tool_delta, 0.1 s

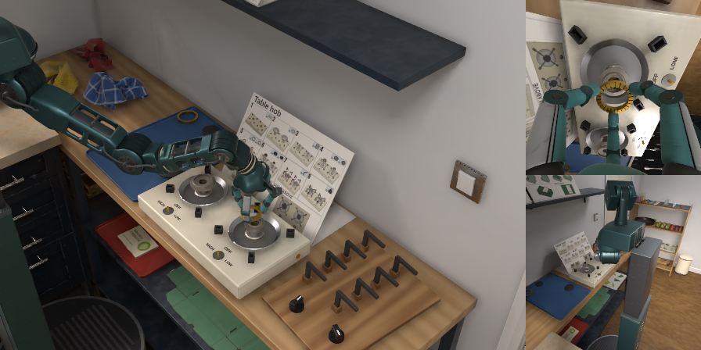R -31 1196 1324, -1 100 0, -96 -1 -29, 52, tips 0 -32 152, 31 18 152, -31 18 153. Base. Camera 1343, 0 63 78, 100 0 0

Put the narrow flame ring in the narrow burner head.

R511496507501501501485t500511497i485496496m515495496 B500500500
